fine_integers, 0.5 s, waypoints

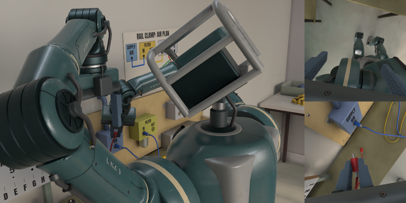R 489 -111 280, 49 -26 -83, -66 -73 -16, 14. L 199 208 455, 0 0 -100, 0 -100 0, 110. Base. Camera -285 595 677, 62 -74 -27, -77 -64 -3
48907,-11057,28020,27312,-11297,8844,1351,19938,20843,45542,31411,9,-5,11000,0,0,0

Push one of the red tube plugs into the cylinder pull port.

48794,-7654,40406,29362,-5578,11760,0,19954,20837,45550,31414,9,2,11000,2,-13,0
